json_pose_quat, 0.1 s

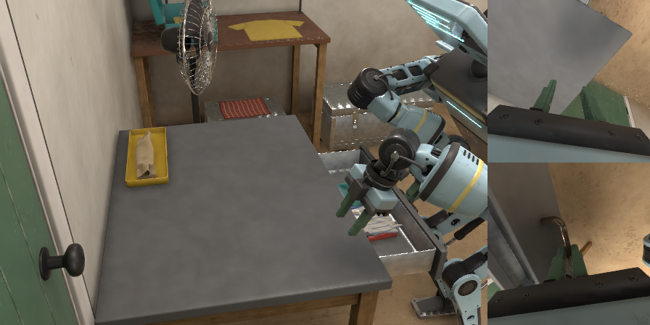R 301 -4 679, 57 0 -82, -82 0 -57, 12. L 631 305 892, 37 -12 -92, -17 96 -20, 45. Base. Camera 982 1066 1554, -13 -84 -53, -99 17 -2
{"right": {"position": [0.301, -0.004, 0.679], "rotation": [0.208, -0.675, 0.675, -0.211], "gripper": 0.012}, "left": {"position": [0.631, 0.305, 0.892], "rotation": [0.181, -0.105, 0.974, -0.083], "gripper": 0.045}, "base": [0.000, 0.000, 0.000]}

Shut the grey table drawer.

{"right": {"position": [0.311, -0.004, 0.679], "rotation": [0.208, -0.675, 0.676, -0.212], "gripper": 0.000}, "left": {"position": [0.632, 0.305, 0.891]}}
